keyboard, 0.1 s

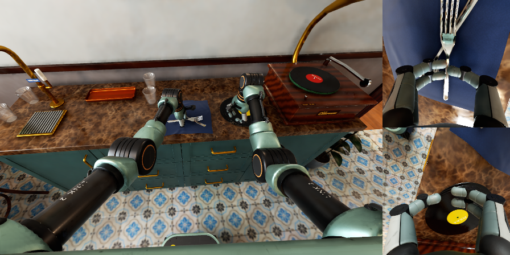R 219 586 529, -4 99 10, -54 -11 83, 17, tips 0 -18 129, 12 17 131, -12 16 130. L -42 644 571, 16 94 29, 4 29 -96, 1, tips 0 10 129, 12 -7 131, -12 -8 130. Base. Camera 1559, 0 78 62, 100 0 0

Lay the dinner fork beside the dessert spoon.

R> x1 L> x1 thumb 0 3 3 index 0 -5 3 middle 0 -2 1
